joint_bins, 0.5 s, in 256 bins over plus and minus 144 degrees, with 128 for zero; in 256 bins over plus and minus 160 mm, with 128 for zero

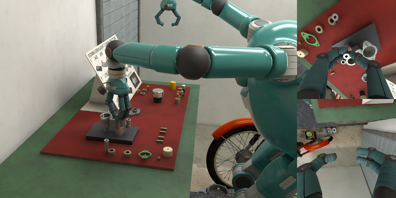R joints 111 85 -60 57 90 -112 -2, 540 -526 297, 1 0 -100, 100 1 1, 42, tips 0 -30 129, 12 29 130, -12 29 130. L joints 109 67 -81 79 -82 84 4, 599 276 114, 0 0 -100, 85 -52 0, 9, tips 0 15 146, 12 -7 147, -12 -14 147. Torso joints 394. Base. Camera 304 1259 610, 17 -91 -39, -98 -19 2

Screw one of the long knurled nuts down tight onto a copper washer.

128 128 128 128 128 128 128 85 128 128 128 128 128 128 128 128 128 128 128 128 128 128 128 128 0 128 108 118 128 139 120 128 147 119 128 128 128 128
